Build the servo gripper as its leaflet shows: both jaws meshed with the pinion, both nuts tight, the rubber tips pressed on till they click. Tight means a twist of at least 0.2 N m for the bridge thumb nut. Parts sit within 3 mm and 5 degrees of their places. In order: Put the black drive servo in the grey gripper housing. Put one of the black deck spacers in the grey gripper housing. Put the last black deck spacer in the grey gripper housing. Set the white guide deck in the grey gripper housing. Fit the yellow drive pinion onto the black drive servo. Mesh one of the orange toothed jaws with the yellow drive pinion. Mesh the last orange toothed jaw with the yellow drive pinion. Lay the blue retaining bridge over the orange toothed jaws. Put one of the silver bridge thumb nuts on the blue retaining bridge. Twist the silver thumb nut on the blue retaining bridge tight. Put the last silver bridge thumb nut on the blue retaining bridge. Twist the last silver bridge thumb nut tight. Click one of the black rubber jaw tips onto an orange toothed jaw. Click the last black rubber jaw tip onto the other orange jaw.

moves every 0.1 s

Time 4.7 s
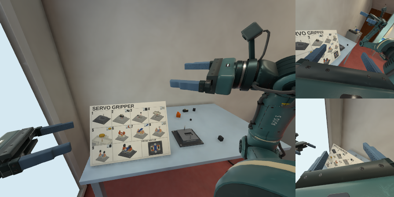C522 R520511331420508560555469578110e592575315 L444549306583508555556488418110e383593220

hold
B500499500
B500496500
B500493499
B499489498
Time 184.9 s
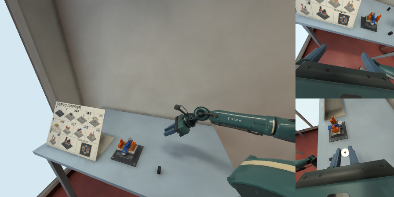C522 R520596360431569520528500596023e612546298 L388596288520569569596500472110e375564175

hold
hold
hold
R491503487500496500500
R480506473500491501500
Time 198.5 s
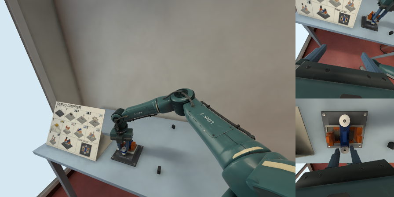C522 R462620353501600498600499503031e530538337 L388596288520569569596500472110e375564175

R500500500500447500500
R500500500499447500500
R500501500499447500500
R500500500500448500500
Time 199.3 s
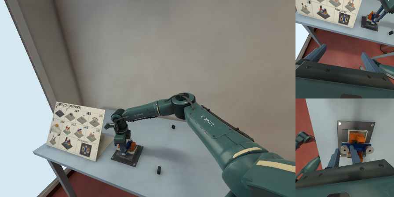C522 R462620353501600498492502600031e531541337 L388597288520569569596500472110e375565175

R500500500500448500500
R500500500499448500500
R500500500499448500500
R500500500500447500500
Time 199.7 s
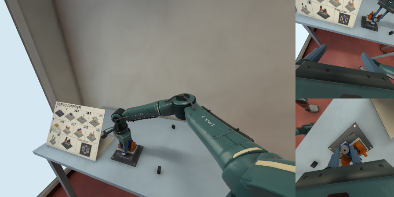C522 R462620353501600498423502564031e531543337 L388596288520569569596500472110e375564175

R500500500500447500500
R500500500499447500500e500501500
R500500500499448500500
R499500500500447500500
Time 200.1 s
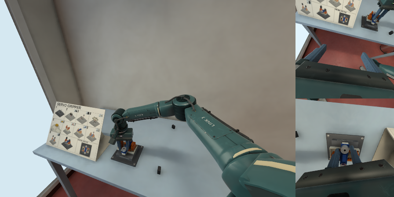C522 R462620353501600498401501488031e532544337 L388596288520569569596500472110e375565175

R500500500500451500500
R500500500500470500500
hold
R500500499500498500500
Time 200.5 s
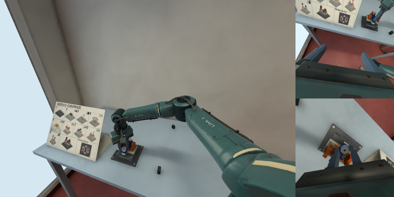C522 R462620353501600499417500445031e532545337 L388597288520569569596500472110e375565175

R500500499500500500481
hold
hold
R499500500
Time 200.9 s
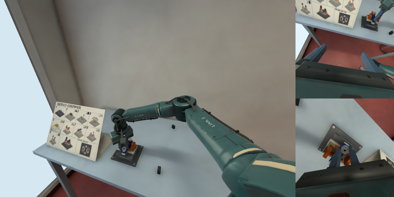C522 R462620353501600499417500444024e532545337 L388596288520569569596500472110e375565175

hold
hold
R499500500500522500500
R499500500500545500500e499496500 Le500501500
